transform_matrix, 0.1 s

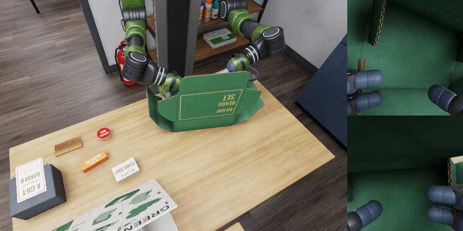R 562 -79 919, 37 41 -83, 5 -90 -43, 43, tips 0 -31 130, 12 29 131, -12 29 131. L 506 75 937, 18 -43 -88, 13 -88 45, 44, tips 0 31 130, 12 -30 131, -12 -29 130. Base. Camera 991 -194 1517, -56 10 -82, 15 99 1
right matrix: 0.927 0.054 0.371 0.562 -0.113 -0.904 0.413 -0.079 0.358 -0.425 -0.832 0.919; gripper: 0.043; thumb: 0.000 -0.031 0.130; index: 0.012 0.029 0.131; middle: -0.012 0.029 0.131
left matrix: 0.975 0.125 0.184 0.506 0.194 -0.882 -0.429 0.075 0.109 0.454 -0.884 0.937; gripper: 0.044; thumb: 0.000 0.031 0.130; index: 0.012 -0.030 0.131; middle: -0.012 -0.029 0.130
base: 0.000 0.000 0.000

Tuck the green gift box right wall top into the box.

right matrix: 0.928 0.057 0.368 0.563 -0.114 -0.898 0.425 -0.078 0.355 -0.437 -0.827 0.913; gripper: 0.047; thumb: 0.000 -0.032 0.130; index: 0.012 0.030 0.131; middle: -0.012 0.037 0.134
left matrix: 0.975 0.124 0.183 0.526 0.193 -0.883 -0.428 0.072 0.108 0.452 -0.885 0.923; middle: -0.012 -0.030 0.131
